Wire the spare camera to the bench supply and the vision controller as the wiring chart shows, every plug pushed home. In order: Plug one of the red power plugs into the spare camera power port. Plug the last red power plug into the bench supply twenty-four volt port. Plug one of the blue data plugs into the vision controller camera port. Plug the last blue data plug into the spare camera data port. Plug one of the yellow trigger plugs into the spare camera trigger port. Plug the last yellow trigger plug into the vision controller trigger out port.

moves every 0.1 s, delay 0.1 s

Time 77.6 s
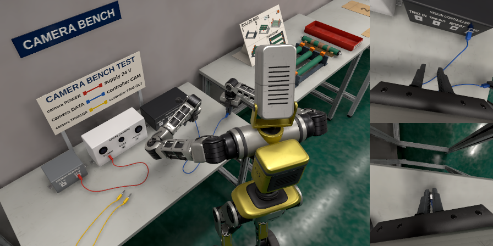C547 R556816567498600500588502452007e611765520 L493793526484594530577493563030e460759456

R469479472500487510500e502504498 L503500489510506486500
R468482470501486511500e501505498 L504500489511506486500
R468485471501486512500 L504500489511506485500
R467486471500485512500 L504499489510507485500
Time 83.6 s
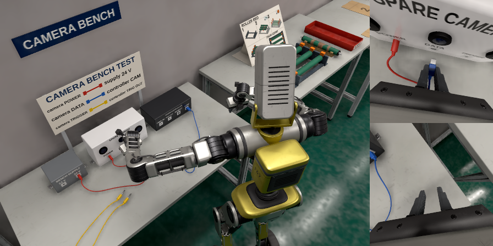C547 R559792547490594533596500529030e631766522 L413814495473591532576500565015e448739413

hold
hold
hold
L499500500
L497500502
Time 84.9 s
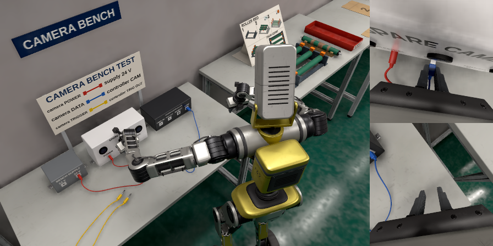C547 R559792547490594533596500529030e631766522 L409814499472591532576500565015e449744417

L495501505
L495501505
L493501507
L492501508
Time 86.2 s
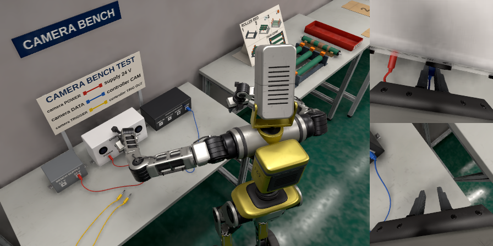C547 R559792547490594533596500528030e631766522 L408814500472590532576500565015e449745418

L501501499500500500515
hold
hold
hold
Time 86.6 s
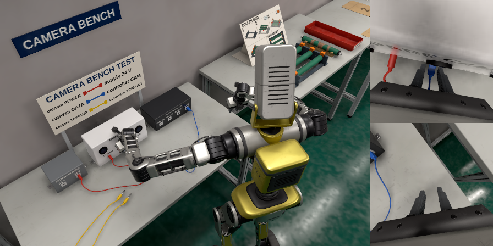C547 R559792547490594533596500529030e631766522 L408815500472590532576500565030e449745418

L501496499
L503489497
L506483493
L509478490
L510480489
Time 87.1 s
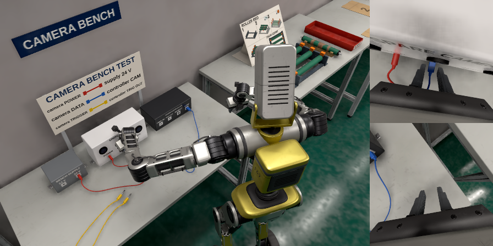C547 R559792547490594533596500529030e631766522 L410809498472590532576500565030e448738414

L509486491
L507493494499500499500
L503497497
hold
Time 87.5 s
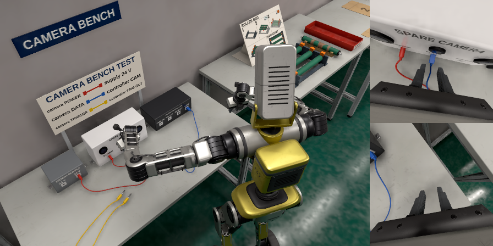C547 R559792547490594533596500529030e631766522 L413804494472591532576500565030e448733411

hold
hold
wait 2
Le501503499
Re501497502
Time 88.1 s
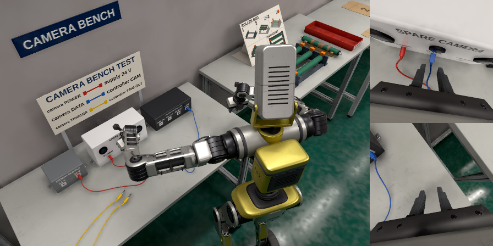C547 R559792547490594533596500529030e631766522 L413804494472591532576500565030e448733411

Le502505498
Le502511497
Le503516496
Le503518498
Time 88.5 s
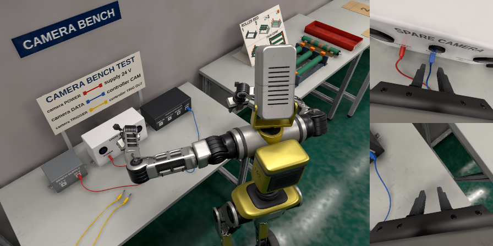C547 R559792547490594533596500529030e632765522 L413804494473591532576500565030e449737410

L500500501e505522496
Le506527498
L500500500e508531499
Le510533501
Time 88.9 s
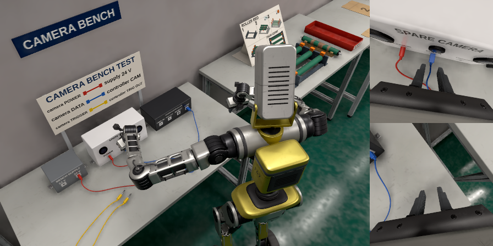C547 R559792547490594533596500529030e632765522 L413804494473591532576500565030e451748409

Le508524502
hold
hold
hold
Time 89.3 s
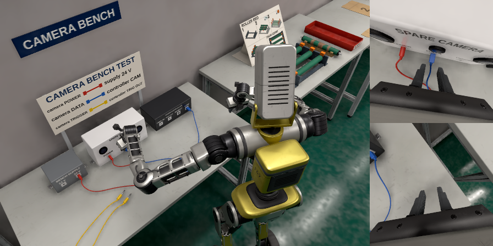C547 R559792547490594533596500529030e632765522 L413804494473591532576500565030e453754409

L500499493500504500500
L500498485500509500500
L500497477500513500500
L500496472500516500500
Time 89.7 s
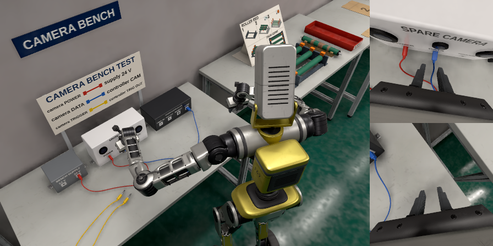C547 R559792547490594533596500529030e632765522 L412803489476591535583500556030e454753403

L500497468500518500500
L499498467500519500500
L499499467500519500500
L499500467500519500500
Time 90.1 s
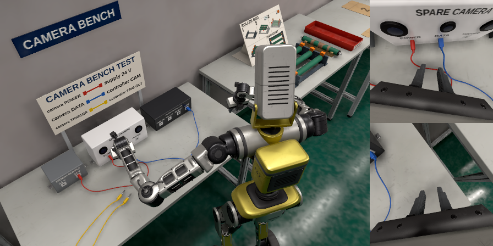C547 R559792547490594533596500529030e632765522 L412802475487591540595500532030e460757394

L500502467500519500500
L500503468500519500500
L500504467500519500500
L500505467500519500500
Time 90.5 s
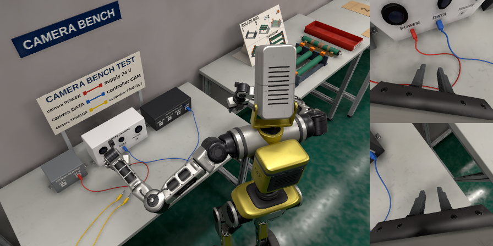C547 R559792547490594533596500529030e632765522 L411803462497590543600500508030e464759389

L500507467499518500500
L500508466499518500500
L499509466500519500500
L499510466500519500500
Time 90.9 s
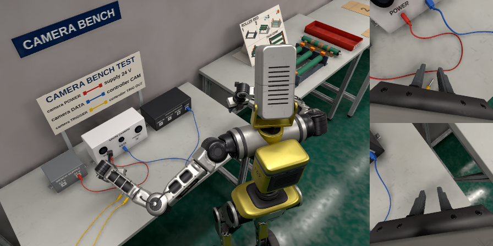C547 R559792547490594533596500529030e632765522 L410806446510590542597500477030e466760386

L500511467500519500500
L500511469500517501500
L500509476500513501500
L500506483499509500500
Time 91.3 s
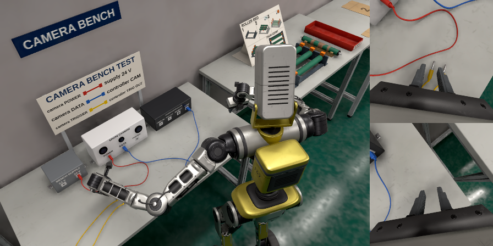C547 R559792547490594533596500529030e632765522 L410810433519590539589500454030e466759386

L500503492499505500500
hold
hold
L499508499
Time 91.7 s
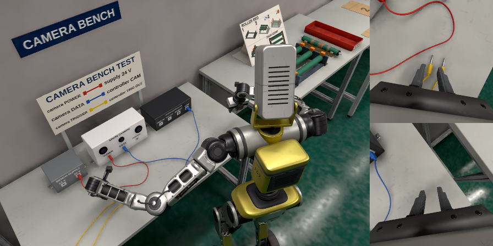C547 R559792547490594533596500529030e632765522 L410811431521591537587500450030e466758386

L499516499
L499519500
L499518500
L500515500
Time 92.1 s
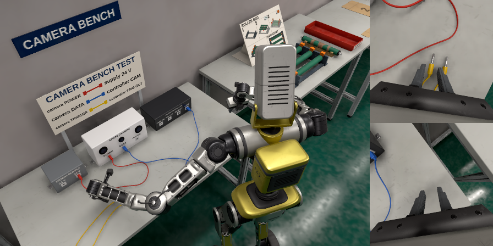C547 R559792547490594533596500529030e632765522 L409817431521591537587500450030e465759387

L500513500e499501502
L500508500
hold
hold
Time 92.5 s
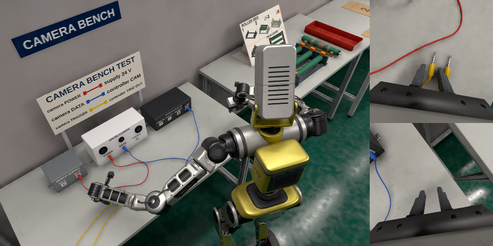C547 R559792547490594533596500529030e632765522 L409822431521591537587500450030e465760388

L500500500500500500470
hold
hold
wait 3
L500488502
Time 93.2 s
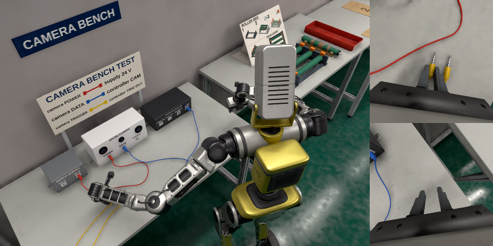C547 R559792547490594533596500529030e632765522 L409822431521591537587500450012e465760388

L502477506500498500500
L506475518500492500500
L511481531500485500500
L513485539500482500500
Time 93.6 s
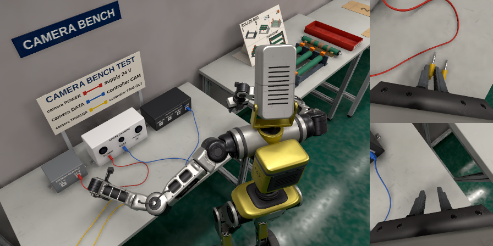C547 R559792547490594533596500529030e632765522 L410815434519591538589500455012e466759386

L513488540500481499500
L513490540501481499500
L513492540501481500500e501503501
L513494540500482500500
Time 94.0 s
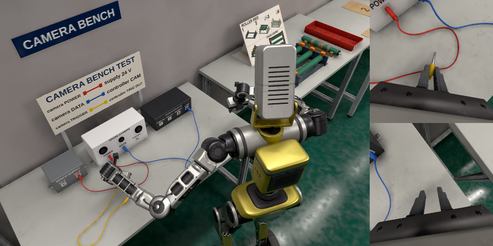C547 R559792547490594533596500529030e632765522 L417809451508591541598500481012e469763384

L512495540500482500500
L512496539501481500500
L513497539501481499500
L513498539500481499500
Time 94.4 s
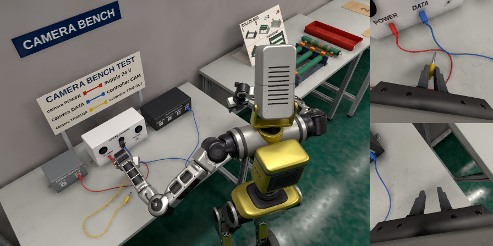C547 R559792547490594533596500529030e632765522 L423807468496591542600501508012e468763387

L512500539500481500500
L513502538500481500500
L513503538501481500500
L513505538501481500500
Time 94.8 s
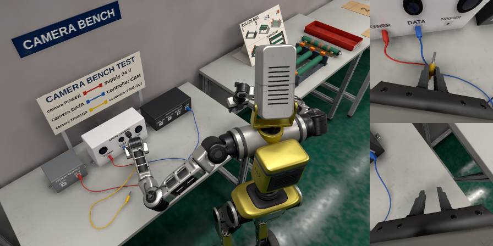C547 R559792547490594533596500529030e632765522 L429807484485591539594500535012e462762395

L512506537500482499500
L508508535500483499500
L504510533501486500500
L499511526501492500500
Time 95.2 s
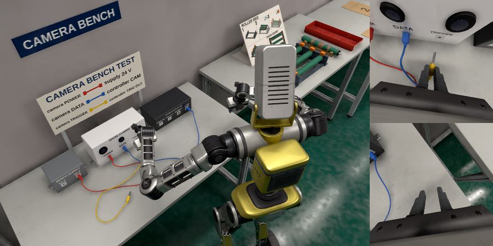C547 R559792547490594533596500529030e632765522 L435810501475591533579500561012e458767414

L494510518500497500500
L495506509500499500500
hold
L500500500
